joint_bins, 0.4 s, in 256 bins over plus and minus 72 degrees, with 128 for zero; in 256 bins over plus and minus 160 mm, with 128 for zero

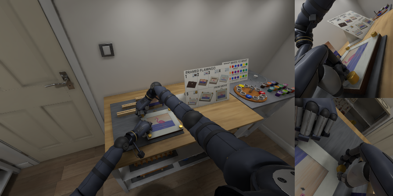R joints 56 14 -39 43 76 -87 -88, 616 -133 44, 0 0 -100, -17 99 0, 12, tips 15 34 124, 24 61 125, 6 61 125, -10 40 63, -21 39 56. L joints 19 7 -48 87 46 -23 -29, 494 -154 38, 32 -52 -79, -41 67 -61, 0, tips 21 -44 80, 18 -46 124, 6 -43 75, -10 -40 66, -22 -39 60. Torso joints 727. Base. Camera 128 -23 646, 72 -21 -66, -28 -96 0

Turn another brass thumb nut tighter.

107 140 134 170 109 154 197 0 128 128 128 128 128 128 128 128 128 128 128 126 128 128 127 128 128 128 128 128 128 128 0 128 128 128 127 127 128 128 128 128 128 128 128 128 128 128 128 128 128 128
